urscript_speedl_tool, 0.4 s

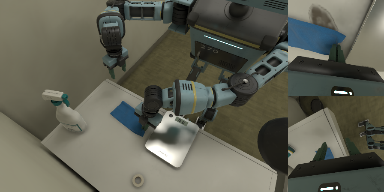R -129 612 573, 0 100 0, 68 0 74, 60. L 0 713 328, -15 98 -11, 79 5 -61, 2. Camera 1528, 0 82 58, 100 1 0

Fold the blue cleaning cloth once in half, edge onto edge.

speedl(in_tool([0.000, 0.000, 0.000, 0.00, 0.00, 0.00]), a=5) # right
rq_move(116) # right
speedl(in_tool([-0.009, 0.008, -0.061, 0.00, 0.00, 0.00]), a=5) # left
rq_move(249) # left
